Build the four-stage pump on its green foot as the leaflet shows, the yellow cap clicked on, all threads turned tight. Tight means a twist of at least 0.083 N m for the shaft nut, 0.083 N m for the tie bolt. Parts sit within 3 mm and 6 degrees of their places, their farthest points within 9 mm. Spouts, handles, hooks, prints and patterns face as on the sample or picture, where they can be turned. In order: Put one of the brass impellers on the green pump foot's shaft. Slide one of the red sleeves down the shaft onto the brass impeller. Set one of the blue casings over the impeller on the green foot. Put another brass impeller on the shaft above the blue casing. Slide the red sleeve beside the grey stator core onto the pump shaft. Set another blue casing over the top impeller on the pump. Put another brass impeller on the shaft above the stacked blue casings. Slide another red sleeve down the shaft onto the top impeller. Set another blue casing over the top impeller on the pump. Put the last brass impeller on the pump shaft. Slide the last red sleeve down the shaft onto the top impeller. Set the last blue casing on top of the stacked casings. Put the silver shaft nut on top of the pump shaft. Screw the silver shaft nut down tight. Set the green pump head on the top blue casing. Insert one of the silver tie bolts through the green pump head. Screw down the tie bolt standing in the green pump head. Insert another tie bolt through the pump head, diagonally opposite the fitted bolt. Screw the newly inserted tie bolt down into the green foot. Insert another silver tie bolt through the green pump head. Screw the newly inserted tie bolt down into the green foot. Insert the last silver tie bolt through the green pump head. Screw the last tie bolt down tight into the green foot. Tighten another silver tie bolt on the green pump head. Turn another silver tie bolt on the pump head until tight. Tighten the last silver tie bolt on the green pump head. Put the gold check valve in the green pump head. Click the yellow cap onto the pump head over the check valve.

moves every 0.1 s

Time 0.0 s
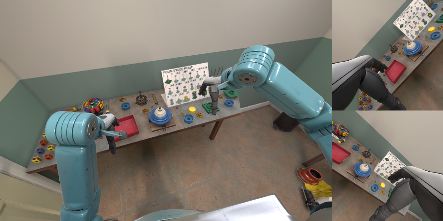C546 R539584343500600500479500598096t515488623i521606624m504606625e606567296 L451602314500600500521500402096t515512623i521394624m504394625e445610248

hold
Lm500502500
Li498500500m500519499
Li496500500m500544485
Li495500500m501556462
Li496500500m502544456
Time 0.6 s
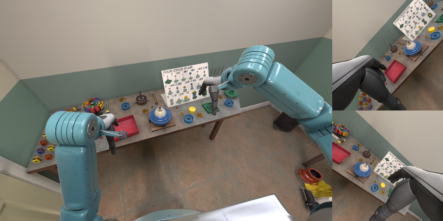C546 R539584343500600500479500598096t515488623i521606624m504606625e606567296 L451602314500600500521500402077t515512623i517394624m505445602e445610248

Lm502520467
hold
Lm500502493
Lm500500495
Lm500500496 B502499499
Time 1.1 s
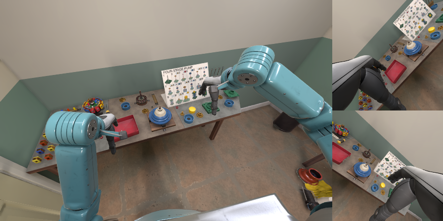C546 R539584343500600500479500598096t515488623i521606624m504606625e606567296 L451602314500600500521500402072t515512623i516395624m506457576e445610248

B507495497
B515490495
B523485492
B530481490
B536477488
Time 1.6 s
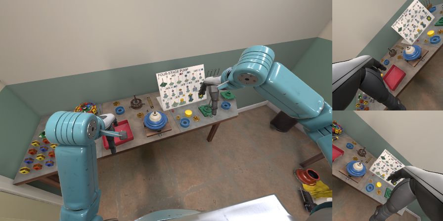C546 R539584343500600500479500598096t515488623i521606624m504606625e605567294 L451602314500600500521500402072t515512623i516395624m506456574e444610245

B541473485
B546469483
B550466482
B553465482
B555464481
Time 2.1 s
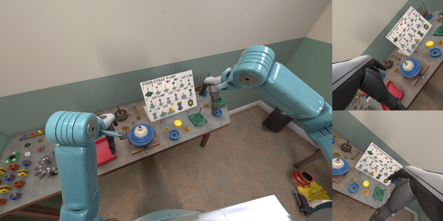C546 R539584343500600500479500598096t515488623i521606624m504606625e605567293 L451602314500600500521500402072t515512623i516395624m506456574e443610244

B556462480
B557462479
B556463480
B554464481
B551465482
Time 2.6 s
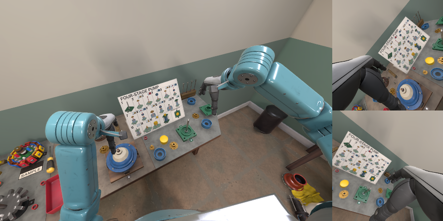C546 R539584343500600500479500598096t515488623i521606624m504606625e605567293 L451602314500600500521500402072t515512623i516395624m506456574e444610244

B548468483
B544471484
B538475486
B532479489
B526483491
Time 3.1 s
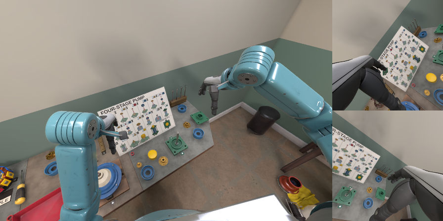C546 R539584343500600500479500598096t515488623i521606624m504606625e605567294 L451602314500600500521500402072t515512623i516395624m506456574e444610245

B519488493
B512493496
B505497498
hold
hold
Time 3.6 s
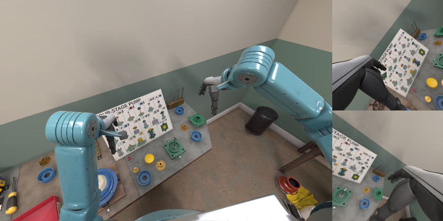C546 R539584343500600500479500598096t515488623i521606624m504606625e606567296 L451602314500600500521500402072t515512623i516395624m506456574e445610248

hold
hold
R500501501
R500504500e499507500 L500504500e502504500
R500512500e497516501 L500512500e504512500
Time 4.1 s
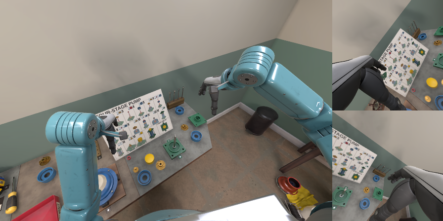C546 R539584343500600500479500598096t515488623i521606624m504606625e606567296 L451602314500600500521500402072t515512623i516395624m506456574e445609247

R500520500e497525501 L500520500e504520499
R500526501e497529500 L500526500e504524497
R500528500e498530499 L500528500e504525495
R500525499e498527501 L500525500e503523498
R500521500e498525502 L500521500e503522501
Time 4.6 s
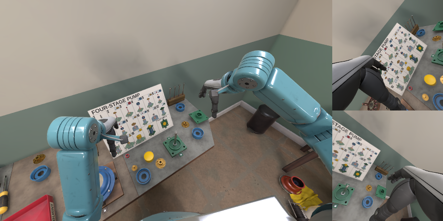C546 R540586342500600500479500598096t515488623i521606624m504606625e606570294 L451604312500600500521500402072t515512623i516395624m506456574e447610244

R500521501e498524503 L500521500e503522502
R500522500e498525503 L500523501499500500500e502523502
R500521499e498526503 L500525501e500523502
R500518500e497525504 L500522501499500500500e500522505
R500511500e496520505 L499514501e500517507
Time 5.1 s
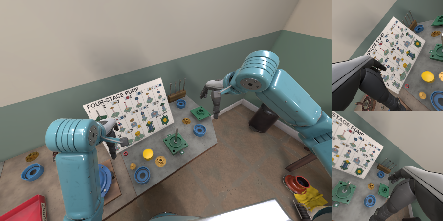C546 R540584339500600500479500598096t515488623i521606624m504606625e605572293 L452604310500600499521499402072t515512623i516395624m506456574e449610243

hold
hold
hold
hold
hold
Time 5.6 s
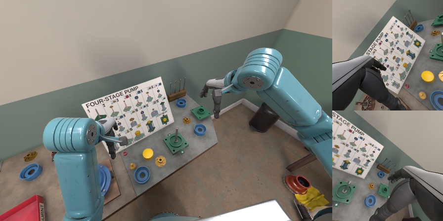C546 R540583339500600500479500598096t515488623i521606624m504606625e604573293 L452603310500600499521499402072t515512623i516395624m506456574e449611244

L504507501499503499500t500498501i500506502e494502497
L509513502499507497500t500493501i500512501e486503494
L514520504499511496500t500488501i500516501e479504491
L518524506499513495500t500487501e474504490
L521529507499516493500t500489501i500510500e472503490
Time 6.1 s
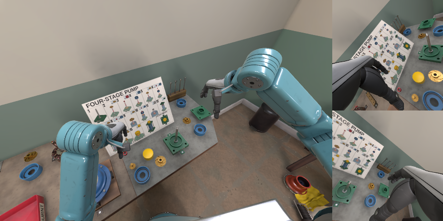C546 R540584339500600500479500598096t515488623i521606624m504606625e605573293 L458612312506600496504496400051t515500626i516411625m506456574e441612241

L522532507499517492500i500512500e471501492
L523533507499518492500t500497498i500513500e470499495
L524532508499518493500t500493499i500512500e470496500
L524532508499518493500t500491499e472494505
L524533508498518492500t500489500i500505500e476492508
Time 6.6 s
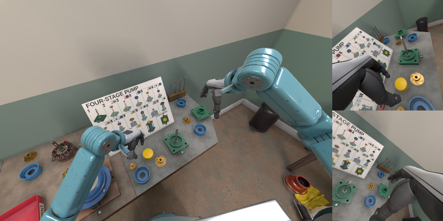C546 R540583339500600500479500598096t515488623i521606624m504606625e605573293 L471629315516598490471494404033t515490624i516427625m506456574e426611240

L523533508498519492500t500489500i500504500e487494509
L523532508499518492500t500489500
L523531507499517493500t500498500i500504500e502496511
L521528508499516493500t501487497i502516496m500500498e498493517
L518525507500514494500t499498500i499500500m500501500e500493517
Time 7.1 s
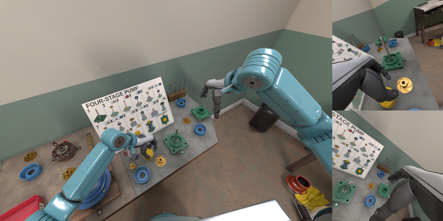C546 R540584339500600500479500598096t515488623i521606624m504606625e604573293 L483645319523595480443497418014t516476623i517438624m506456573e423608246

L515521506500512495500t500492499i500506499m500500499
L513517504500510496500t499502501i498491502m500500501
L510514503499507497500
L506508502500504498500
hold
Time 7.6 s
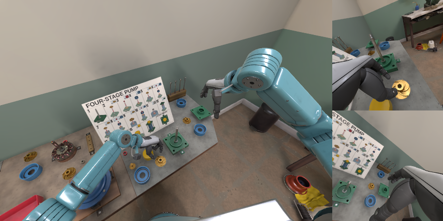C546 R540584339500600500479500598096t515488623i521606624m504606625e604573293 L488652321526594477432500426017t515476624i515431626m506456574e426606252

hold
hold
hold
L503507497500500501500
L505515493
L507518492
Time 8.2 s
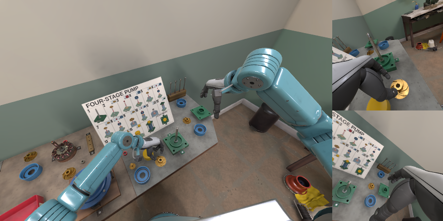C546 R540584339500600500479500598096t515488623i521606624m504606625e605573293 L489655320525594477432500426018t515476624i515430626m506456574e427607251

L506516493
L505513495
L503510496
L502506498
hold
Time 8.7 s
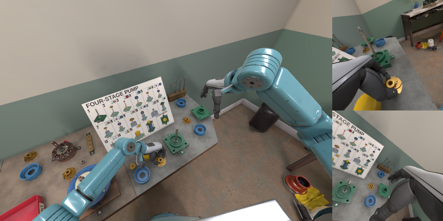C546 R540584339500600500479500598096t515488623i521606624m504606625e605573293 L491661317525594477432500426018t515476624i515430626m506456574e429608249

hold
Lt500497500i500504500
Lt500495500i500506500
Li500506500
Lt500496500i500506499
Lt500496500i500506500
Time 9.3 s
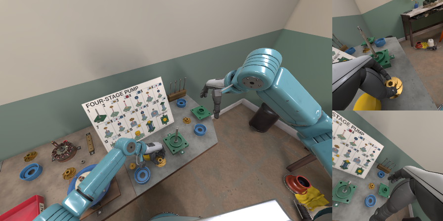C546 R540584339500600500479500598096t515488623i521606624m504606625e605573293 L491661317525594477432500426011t515472624i515436626m506456574e429608249

Lt500501500i500502500
Lt500495499i501507498m500500499
Lt501489497i502511496m500500497
Lt502484495i503515494
Li502513495m500500497
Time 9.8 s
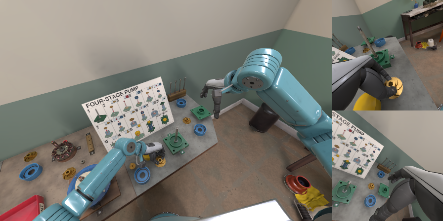C546 R540584339500600500479500598096t515488623i521606624m504606625e605573293 L491661317525594477432500426008t515471624i516439625m506456572e429608249

Lt501484495i502514495m500500497
Lm500500497
Lm500500497
Lt502485496m500500497
L500495500
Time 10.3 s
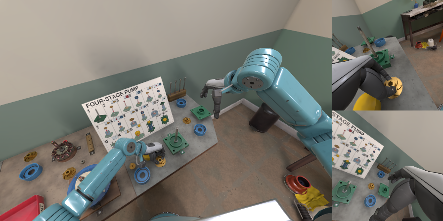C546 R540584339500600500479500598096t515488623i521606624m504606625e605573293 L491661317525594477432500426008t515470624i515439625m506456568e429608249

L501486500m500500497
L503475501500498500500
L508467503500496500500m500500497
L514461504499493500500e496495509
L520456505499489500500e500494511
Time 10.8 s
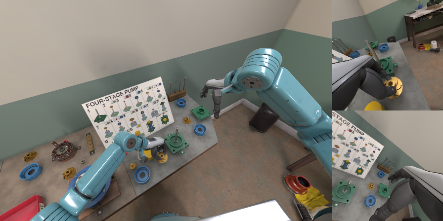C546 R540584339500600500479500598096t515488623i521606624m504606625e605573293 L495648318526594478437500423008t515470624i515439625m507456564e428607250

L522453506500487500500m500499499e504493514
L524453506500487500500e508492517
L524454509500487500500e516492519
L524455514500486500500e524491520
L521460520500485500500e527488521
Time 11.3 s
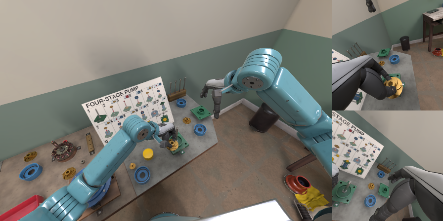C546 R540584339500600500479500598096t515488623i521606624m504606625e605573293 L507623323530594485457499410008t515470624i515439625m507455563e434603259

L517468527500485500500e520482526
L511480532500487500500e510477529
L506491534500489500500e501475528
L502501531500491500500e498478522
L500507525500493500500e497483516
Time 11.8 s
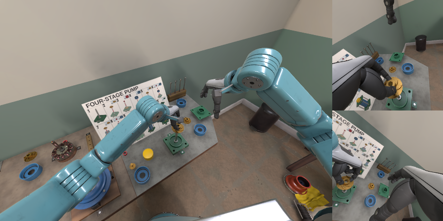C546 R540584339500600500479500598096t515488623i521606624m504606625e605573293 L512615339533594491478499402008t515470624i515439625m507455563e439592273

L500510517501496500500e497489510
L500511508e496495504
L500509502e497499501
hold
L499501500
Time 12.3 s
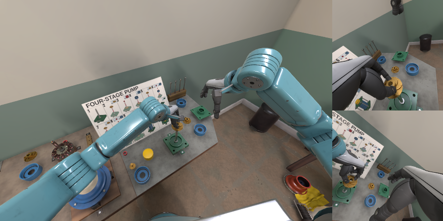C546 R540584339500600500479500598096t515488623i521606624m504606625e605573293 L512619344533594493482499402008t515470624i515439625m507455563e438589275

hold
L500500500
L500500500500499500500t503484496i502514496
L501500500499498500500
L501500500499496500500e499496503
L500500501500495500500e497495504
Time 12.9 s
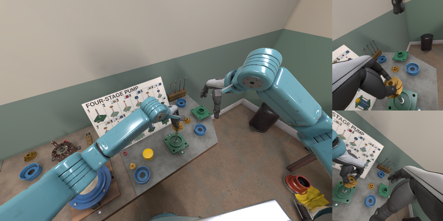C546 R540583339500600500479500598096t515488623i521606624m504606625e604573293 L512619344533594494485499401008t515469624i515438626m507455563e438589276

L499501501500495500500e497496503
L500501500499496500500e499496503
L501501500500497500500e498495503
L500504500e498496503
L500507500e497498502
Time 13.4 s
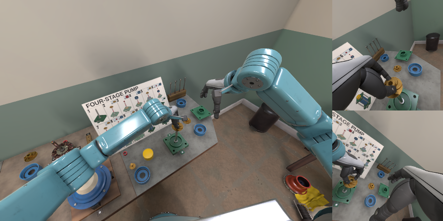C546 R540584339500600500479500598096t515488623i521606624m504606625e604573293 L512621344533594496491499400008t515469624i515438626m507455563e436587277

L500511500
L500515500
L500519500
L500521500
L500523500
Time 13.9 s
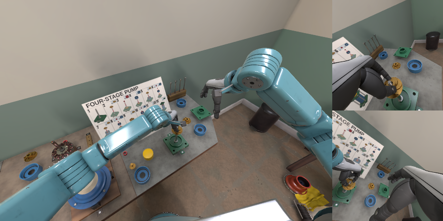C546 R540584339500600500479500598096t515488623i521606624m504606625e605573293 L512629344533594496491499400008t515469624i515438626m507455563e437589276

L500525500
L500525500e502502499
L500524500e500497502
L500523500e500496504
L500522500e501496504
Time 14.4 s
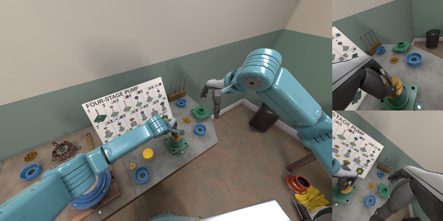C546 R540584339500600500479500598096t515488623i521606624m504606625e605573293 L512642344533594496491499400008t515470624i515438626m507455563e438589275

L500519500e502496504
L500516500e502495504
L500514500e503497503
L500513500e504498502
L500510500e503498502
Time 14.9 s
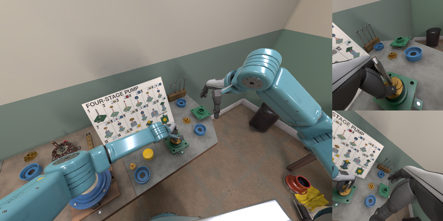C546 R540584339500600500479500598096t515488623i521606624m504606625e605573293 L512651344533594496491499400008t515470624i515438626m507455563e439588276

L500508500e503498502
Le502499501
L500502500
hold
hold
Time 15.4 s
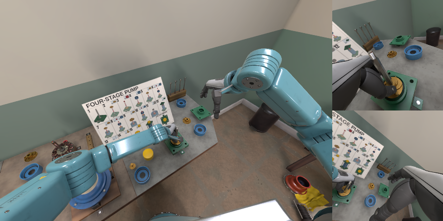C546 R540584339500600500479500598096t515488623i521606624m504606625e605573293 L512653344533594496491499400008t515470624i515438626m507455563e440587277

Lt502489497i502512497
Lt501496499i501504499
Lt500501500i500499500
R500500500 Lt500501500i500499500
Lt500502500i499498500
Lt500502500i499497500
Lt500505500i499493500m500500502
Lt500508500i500489500m500499504
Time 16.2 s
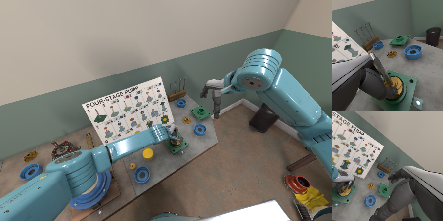C546 R540584339500600500479500598096t515488623i521606624m504606625e605573293 L512653344533594496491499400015t515474624i515434625m507455564e440587277

Li500489500m500501507
Lt500506500i500491499m500501504
Lt500504500m500501505
Lt500501500m500501505
Lt500498500i500503501
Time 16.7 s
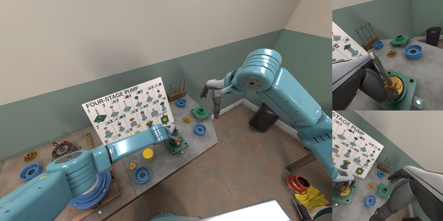C546 R540584339500600500479500598096t515488623i521606624m504606625e605573293 L512653344533594496491499400026t515481624i515424625m507456572e440587277

Li500504501
hold
hold
Lt500495499i501505499
Lt500489498i501511498m500500497
L499498500t501485497i502515497
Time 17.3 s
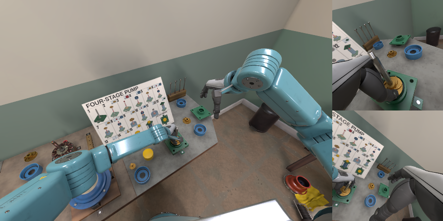C546 R540584339500600500479500598096t515488623i521606624m504606625e605573293 L512653344533594496491499400023t515480624i515426626m507457573e440587277

L496491501m500500497
L491482501t501486497i501514497m500500497
L481475501t501487497i501513497m500500497
L474473501t500491498i501511498m500500497
L482482501t499509502i499491502m500500502e481501497
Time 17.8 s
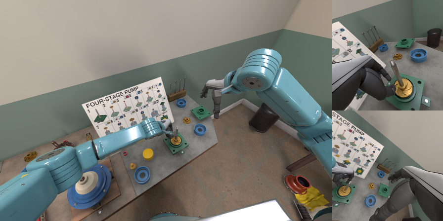C546 R540584339500600500479500598096t515488623i521606624m504606625e605573293 L504643345533594496491499400005t516468622i517438623m507457568e430585278

L494493500e499514489
L500500499e509522484
Lm499500504e513522483
Le516521483
Le518519483
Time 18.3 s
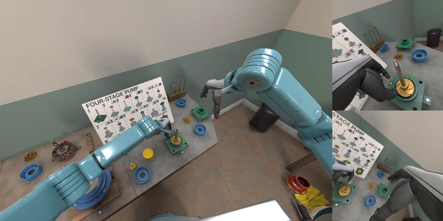C546 R540584339500600500479500598096t515488623i521606624m504606625e605573293 L504642344533594496491498400020t515478624i515428625m506457573e433594270

Le520518483
L496499499t500499500e516515484
L479494494i500502500e491511486
L461488488e466508486
L450486483
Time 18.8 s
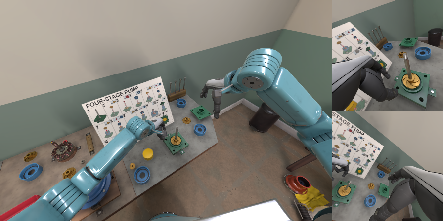C546 R540584339500600500479500598096t515488623i521606624m504606625e605573293 L493638341533594496491499400019t515477624i515429625m506457574e432601262

L449485482499500500500
L450486482e462503479
L450486482
L450487482
L450486483
